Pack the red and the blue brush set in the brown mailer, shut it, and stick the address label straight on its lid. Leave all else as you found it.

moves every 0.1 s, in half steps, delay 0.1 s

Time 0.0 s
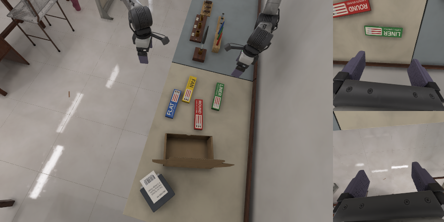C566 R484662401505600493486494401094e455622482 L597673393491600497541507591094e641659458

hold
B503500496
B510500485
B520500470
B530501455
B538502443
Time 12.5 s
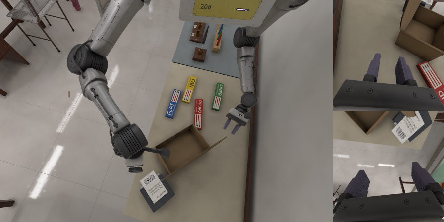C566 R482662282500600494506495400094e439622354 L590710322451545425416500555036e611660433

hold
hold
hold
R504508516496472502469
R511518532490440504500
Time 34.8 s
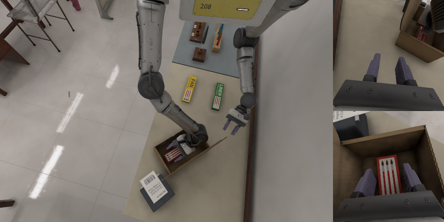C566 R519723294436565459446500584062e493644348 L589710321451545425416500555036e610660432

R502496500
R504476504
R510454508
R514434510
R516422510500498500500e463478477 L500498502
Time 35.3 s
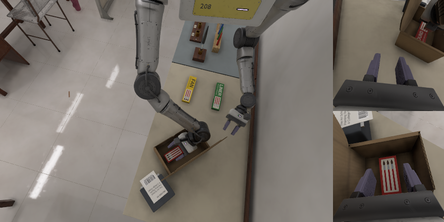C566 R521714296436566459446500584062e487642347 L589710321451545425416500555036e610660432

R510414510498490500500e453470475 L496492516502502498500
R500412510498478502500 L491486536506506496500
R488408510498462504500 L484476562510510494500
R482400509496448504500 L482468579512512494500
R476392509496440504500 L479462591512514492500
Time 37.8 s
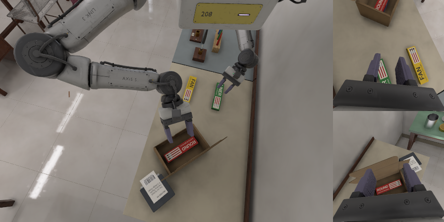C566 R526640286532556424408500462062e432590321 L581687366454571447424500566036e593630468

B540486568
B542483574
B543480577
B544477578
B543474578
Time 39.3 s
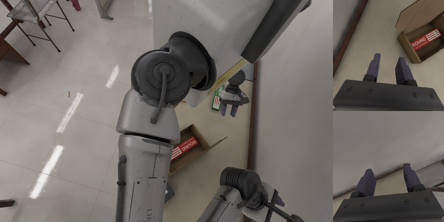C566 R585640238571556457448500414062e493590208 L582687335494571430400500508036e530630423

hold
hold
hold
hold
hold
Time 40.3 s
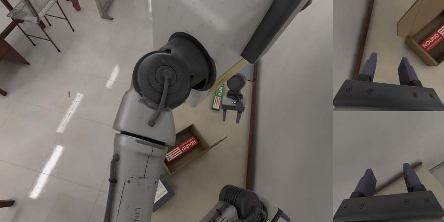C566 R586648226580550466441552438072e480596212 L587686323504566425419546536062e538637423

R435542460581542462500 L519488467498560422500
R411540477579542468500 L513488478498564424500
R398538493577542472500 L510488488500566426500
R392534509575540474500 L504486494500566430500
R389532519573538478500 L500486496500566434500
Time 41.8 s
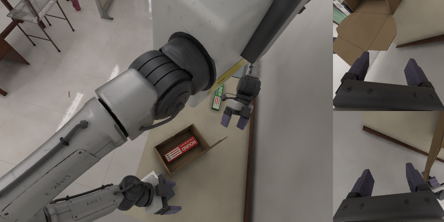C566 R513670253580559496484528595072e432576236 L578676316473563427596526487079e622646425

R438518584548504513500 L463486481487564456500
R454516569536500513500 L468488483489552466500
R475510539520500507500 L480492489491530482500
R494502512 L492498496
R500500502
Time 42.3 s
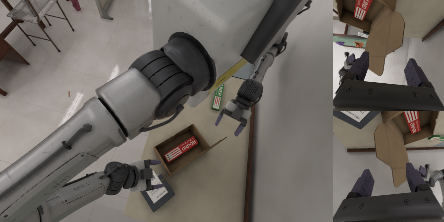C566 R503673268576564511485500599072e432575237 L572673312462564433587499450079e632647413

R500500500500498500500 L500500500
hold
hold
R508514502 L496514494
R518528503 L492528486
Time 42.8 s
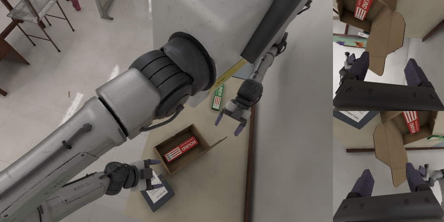C566 R504676268576564512484500599072e432576237 L571676312462564433587500450079e632647412

R524538505 L489538480
R526542505 L487542478
R524540505 L487540480
R518534503500500500460e512540498 L490532484500500500460
R514522502500500500460 L494522486500500500460
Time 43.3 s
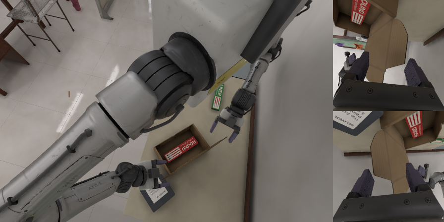C566 R510685269576564512484500599072e433590237 L568685307462564433587500450079e627651408

R512512500500500500460 L496514488500500500460
R506508504500500502460 L496508492
R506506502500500502460 L498506496502500500460
R506504502500500500460 L498504496500500500460
R506504500500500500466 L498504494500500500460
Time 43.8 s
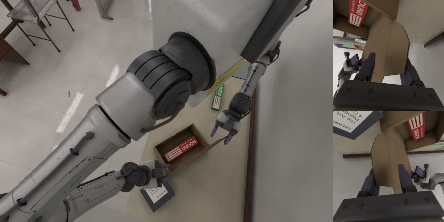C566 R512687269576564512484500599033e434593237 L568687305462564433587500450046e626653406

L496502498500500500462
R502502500
hold
R500500500500502500497
R500500500
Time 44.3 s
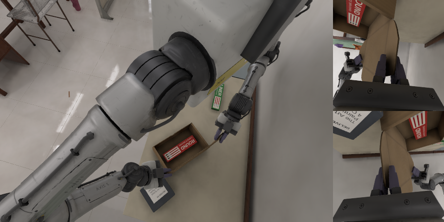C566 R512688270575564512485500599003e435593237 L567687305462564434587500450008e626653406

R498500498500500500505 L502500498500500500497
hold
R498500498 L504500500500498500505
hold
hold
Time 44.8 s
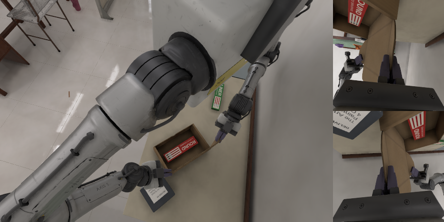C566 R512688269575564512484500599007e435593237 L567687304461564434587500450007e626653405

R500500500500502500497 L500500502
hold
hold
R490492498500500500540 L504492508500500500540
R482486497500500500497 L508486516500500500497
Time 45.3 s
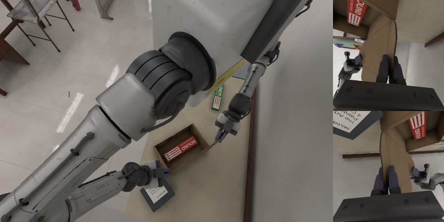C566 R512687269575565512484500599003e434593237 L567687305462564433587500450016e626653406

R490490498500502500505 L504492510500500500493
R504500502 L498504498
R510506502 L496506492
R508506502 L496506492
R508504502 L496506494
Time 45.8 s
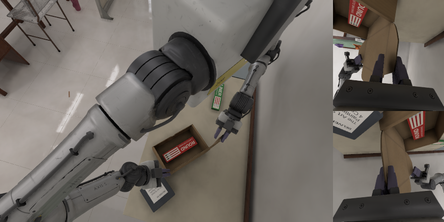C566 R511687270575565512485500599006e434592237 L568687305462564433587500450012e626652406

R506504500 L496504494
R504504500 L498504496500500500497
hold
hold
hold
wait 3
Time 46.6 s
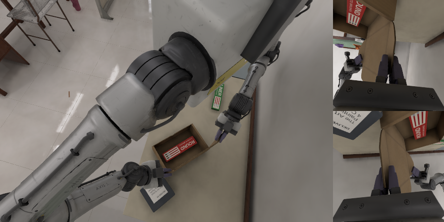C566 R512687270576564512485500599006e434593237 L567687305461564433586500450008e626653406

hold
L502500500502498500505
hold
L502500500
hold
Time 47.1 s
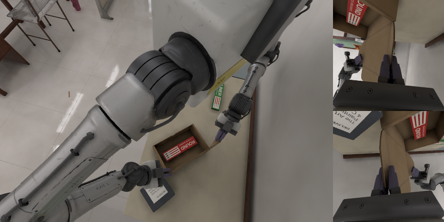C566 R512688269575565512485500599006e435593237 L567687305461564434587501450003e626653406

hold
L500500500500500500497
R500500500500502500497 L498500500500498500500
R502500504498516498500 L496500500498486498500
R502500508498532498500 L492500502498474498500
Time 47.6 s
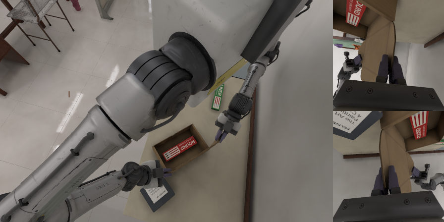C566 R512688269576564508489501599006e434594238 L567687304465564432589500453007e623654407

R498500514498546498500 L488502504498462498500
R498502514496556500500 L490502504498454498500
R499504518496560498500 L486502506498448498500
R499506520498560496497 L484504506496444498497
R499506520496558496500 L482506507494442498500
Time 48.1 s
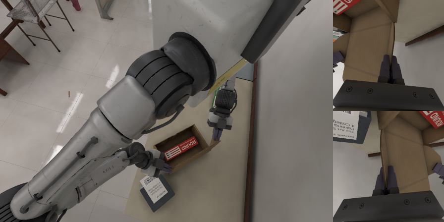C566 R512688273572562469538502592003e434606244 L564688306497562422600498494003e588655421

R499508522496558494500 L482506509492442498500
R499510524496556494500e512580554 L482508511492444498500e308440503
R499512526496554494500 L482510515492446498500e319428483
R499516524498546492500 L484512514492452500500
R497520526498538490500 L483516519492460502500e401448471
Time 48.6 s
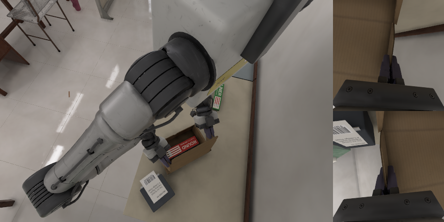C566 R511688279551554433579502562003e437626259 L559689308537553424590499543003e538639421

R495524528498532488500 L483520521492468502500e474486489
R491530530498524488500 L483526525490476500500
R487540534496510486500 L483534530488488496500
R483550534492500486500 L481542533488496492500
R483556530490494486500 L483550532488502488500
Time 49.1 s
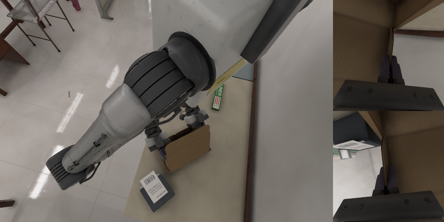C566 R508695286543540419588499547003e439636272 L553695315551541424581506558003e544642423

R485558524490492486500 L487552526488504484500
R489552518492492488500 L493548520492504486500
R492544514494492492500 L496538512496502490500
R496528508500492496500 L500524506500500494500
R502516504
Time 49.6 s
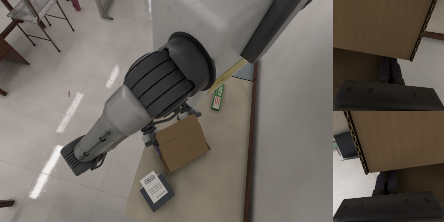C566 R505705291549525416587499550003e443642280 L551705321551526418584504554003e557649420

hold
R502508500
L502500500500500500500
hold
hold
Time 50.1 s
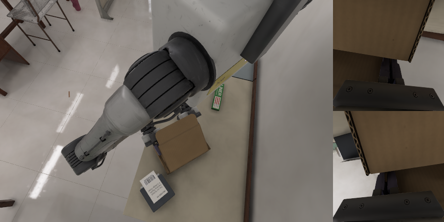C566 R505705291549526417586499550003e443642280 L550706321551525418585504553002e557650421

hold
L502500500500500500500
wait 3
L502500500500500500514
hold
hold
L502500500500498500500
hold
hold
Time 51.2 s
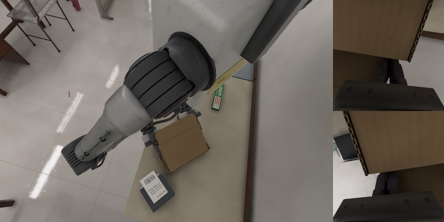C566 R505705291549526417586498550003e443642280 L550705321551525418585504553016e557650421

L500500500500500500512
L496498510504498502500
L487492522506496502540
R502506500504498500500 L485488534504504502540
L493484538504518502540
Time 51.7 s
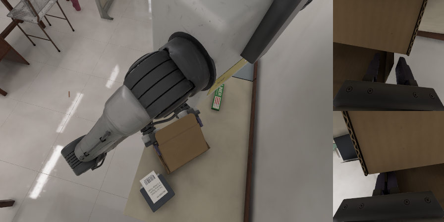C566 R505705291550526417586498551003e443642280 L548704325550528418585503553046e556647424

L515482536508536502540
L537482525512552502533
L551482519514562502500e594476567
L550482515514564502500e582472556
L538484507512552504500e535474537
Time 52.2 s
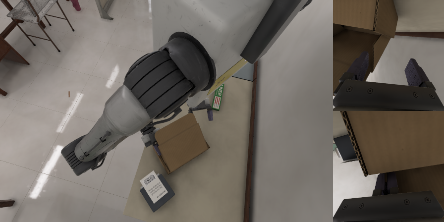C566 R505705291550526417586498551003e443642279 L558699332503540408600501504088e577641441

L524484489506536510500e456478513
L511490482502524514500e394480491
L506498488506516512500e405488481
L506498486506512512500e441498478
L507498480508512514500e463510471
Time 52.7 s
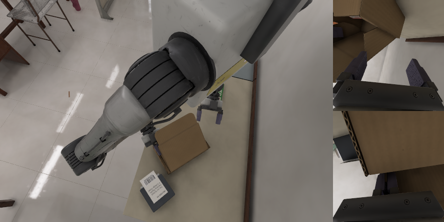C566 R505705291550526417586498551003e443642279 L561697328483543412598511486088e560637440

L507496468511518522500e479526459
L513492452519528529500e502548440
L518490439527534535500e532570421
L522490431535536537500
L514498428541536533500e555578382
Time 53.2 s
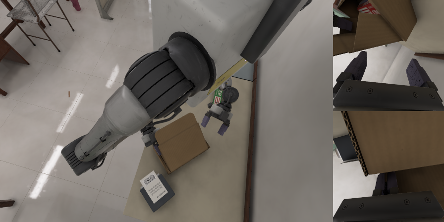C566 R505705291550526417586498551003e443642279 L565695315450551430585542469088e563651422

L492516420541530527500e540564369
L470534417535524521500e526548373
L460542429528516513500
L461540451520510507500
L467532481510504504500
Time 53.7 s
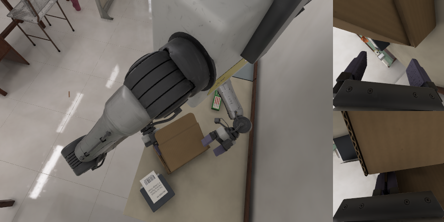C566 R505705291550526417586498551003e443642279 L558703296429557458570565470088e568662392

L476524503
L482520511500500500500
R502504500504500502514 L486514508
hold
L498502502
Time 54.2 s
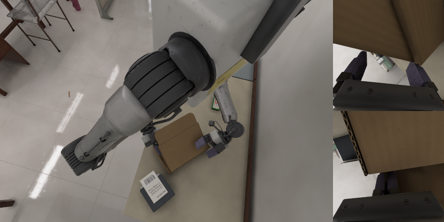C566 R505705291550526417586498551003e443642279 L553707297429557459570565470088e567662392

hold
hold
hold
hold
hold
R496498502500500500524
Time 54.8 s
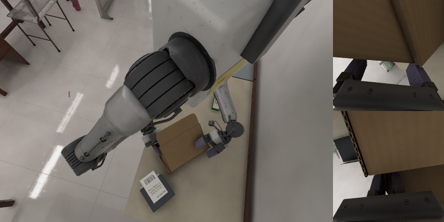C566 R505706291550528418586497551017e442642279 L553707297429557459570565470088e567662392

R488494516
R481490535
R473484553504500502500
R474476569506500506500
R485468588514502512500
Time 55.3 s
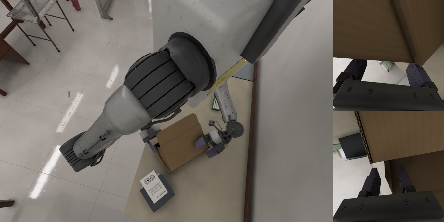C566 R501703300550529418586497551041e440641285 L553707297429557459570565470088e567662392

R497462600520502515500
R509456602523502517500
R523452591525502517500e486494564
R552446565522502515500e494498556
R577440540520500513500e511510544
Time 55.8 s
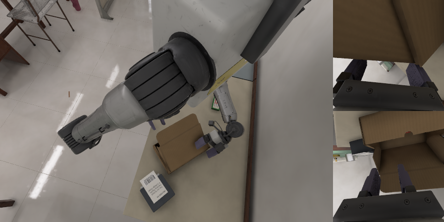C566 R503691325542552426587500549041e437640300 L553707297429557459570565470088e567662392

R593436527520500511500e525522541
R591440523520500511500
R577448520516500510500
R556460514512498506500
R528480507
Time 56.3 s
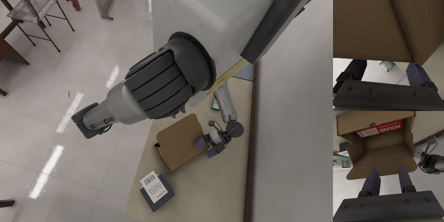C566 R526676331536568436587500549041e445646312 L553707297429557459570565470088e567662392

hold
R500500500500500500500
R500500500
R500502496
R504508488504498504500
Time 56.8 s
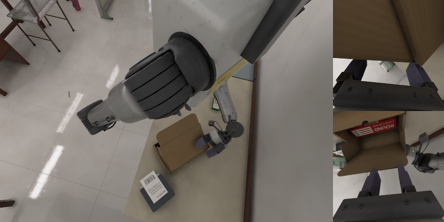C566 R528674332536570438587500550041e445646313 L553707297429557459570565470088e567662392

R507514480508494506500
R507522480510492506500
R502530488508494506500
R496538500e505504482
R494544508e506506488
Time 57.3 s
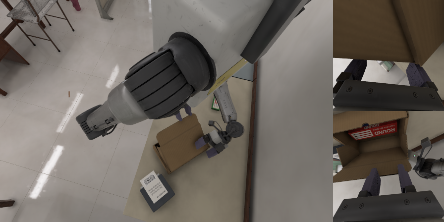C566 R529681329535575444584500554041e445647307 L553707297429557459570565470088e567662392

R496548506
R498550500500500500500
R504552494
R508554488
R513552482
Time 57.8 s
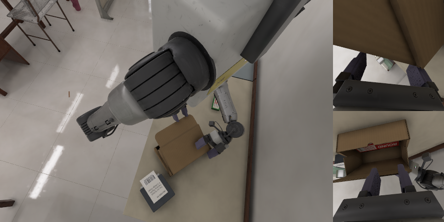C566 R527691331535576445584500554040e446648307 L554707296430558458570564469090e567662392

R515548480
R519540473
R523532469e519514477
R521522469
R517514473
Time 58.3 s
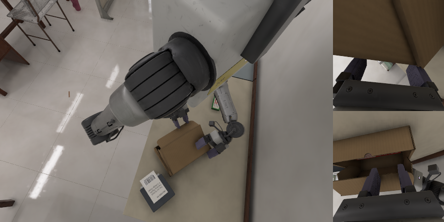C566 R531702325535576445584500554040e450651303 L554707296429557459570565470089e567662392

R510508484
hold
hold
R500504498 L494506506500502498500
R500508500 L494506510498502498500
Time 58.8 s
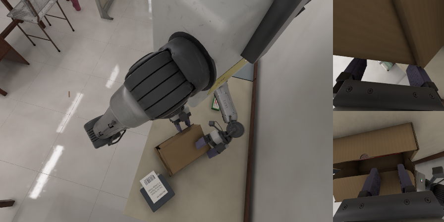C566 R532703323535576445584500554041e451651302 L554707296429557459570565470088e567662392

R500514500500500500500 L494508512496502498500
R498518502 L494508516496500496500
R498518502502502500500 L494510516498500496500
R498518504 L494510516498502496500
R500518502 L494510514494504494500
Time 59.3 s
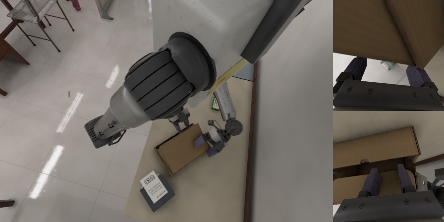C566 R531707324535576446584500554041e452651302 L553708298430557457571562467088e566661395

R498516504500500502500 L494512516492506494500
R496512506 L493516518492508492500
R494510510 L494516516490510490500
R490502514 L494516514490512492500
R487494518 L494516512492510494500
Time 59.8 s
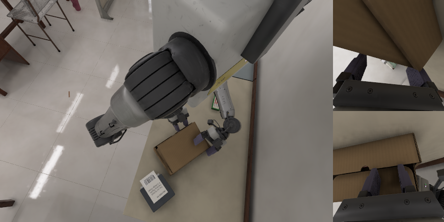C566 R530711326534577446584500554041e452651304 L553710300431557455572553456088e568661398

R483486519498500498500 L494518510494508494500
R479480519494500496500e488492504 L496516508494506494500
R472472513490500494500e484490500 L498516508494506494500
R470468507490500492500 L498516508494506494500
R470468505488500490500 L498516506494506494500
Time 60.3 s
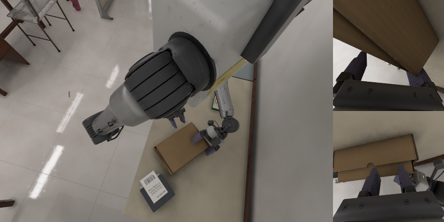C566 R525705330537573442584500554041e448649305 L552713302431557456571547448088e570661399

R472468505488502490500 L498516506494506494500
R476472503490500492500 L500516506494506494500
R480478503492500494500 L500512506496506494500
R490488502 L500508504
L500506502
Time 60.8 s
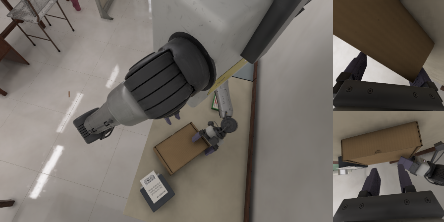C566 R518698331541564436584500554041e443645305 L552715303430557456570542442088e572662399

R500500500
hold
hold
hold
L506480504498500498500
R500500500498500500500 L514452504
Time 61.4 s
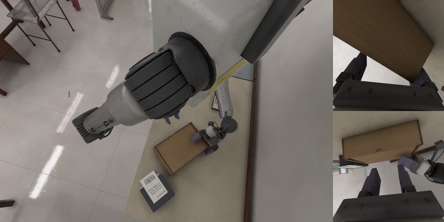C566 R518698331541564436584500554041e443646305 L552712303431557456570541442088e572661400

R494496492494496504500 L520432501
R483492474490488508488 L520432501
R456488441477472519500 L512454500
R435486412461458527500e463462403 L502478498
R427492392451452535500e465452391
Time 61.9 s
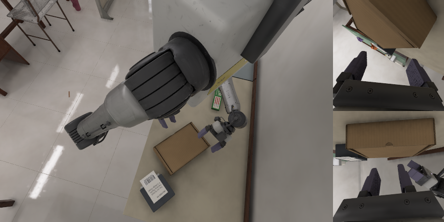C566 R509695320546559433571521567040e437640293 L556700304431557456571541442088e573661403

R429500386447452540500e471446397
R433510388443452544500e477446409
R437522388437452548500e488454422
R445538386433454552500e498468438
R455550391434458554500e507482454 L502500500
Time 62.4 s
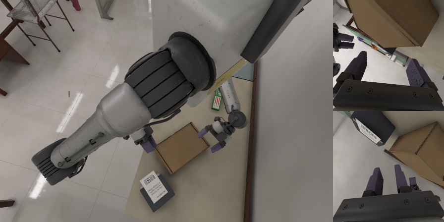C566 R490701286556541428510583555029e432627269 L556700304431557456571541442088e573661403

R469554409439466550500
R480550429449474543500
R491532462471486527500
hold
hold
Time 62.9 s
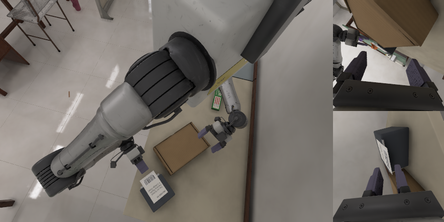C566 R486710273558534426479594527029e434628266 L556700304431557456571541442088e573661403

hold
R508504490
R513510480
R517510471
R517508471
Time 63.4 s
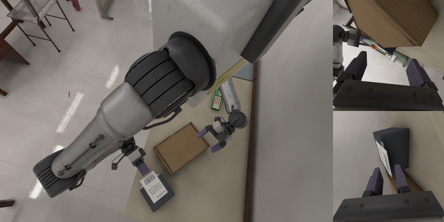C566 R488711270558534426479594527029e435629265 L556700304431557456571541442088e573661403

R511504478
R508502484
R504500492
hold
hold
